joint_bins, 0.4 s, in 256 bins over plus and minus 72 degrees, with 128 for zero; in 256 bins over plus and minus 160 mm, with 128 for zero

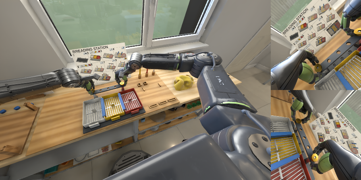R joints 90 40 -96 96 74 -49 26, 553 -100 930, 0 0 -100, 80 60 0, 31, tips 15 24 124, 24 69 126, 6 70 125, -10 41 57, -22 41 52. L joints 100 33 -110 100 59 -58 72, 559 103 929, 0 1 -100, -99 13 0, 32, tips 15 -23 124, 24 -71 126, 6 -70 125, -10 -40 64, -22 -39 59. Torso joints 402. Base. Camera 97 -28 1369, 62 -23 -75, -35 -94 0

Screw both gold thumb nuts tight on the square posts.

116 122 148 102 176 112 29 83 128 128 128 128 128 128 128 128 128 128 128 130 127 128 130 127 110 129 118 131 89 182 85 128 128 128 128 128 128 128 128 128 128 128 129 128 128 128 128 128 128 128
